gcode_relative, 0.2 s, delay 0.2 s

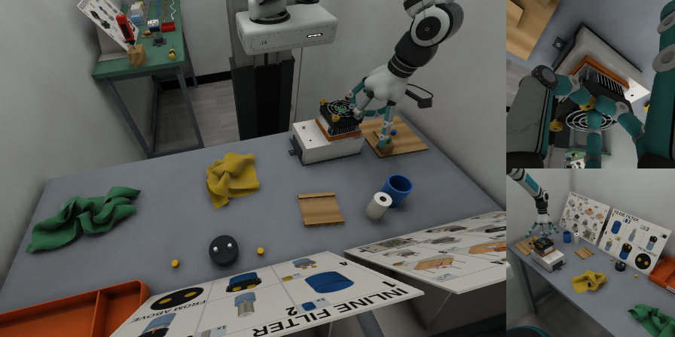R 501 158 148, -20 -21 -96, -22 -94 25, 12, tips 0 -15 130, 103 -34 137, 10 6 132, -4 14 131, -107 -35 134. Base. Camera 979 -234 578, -64 9 -76, 20 98 -6

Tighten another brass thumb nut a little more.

G91 G1 X0.1 Y-0.1 Z-0.2 A-2.6 B-4.2 C-16.7 S0.0
M100 (index) -1.1 0.3 0.6
M100 (little) 1.4 0.6 0.7
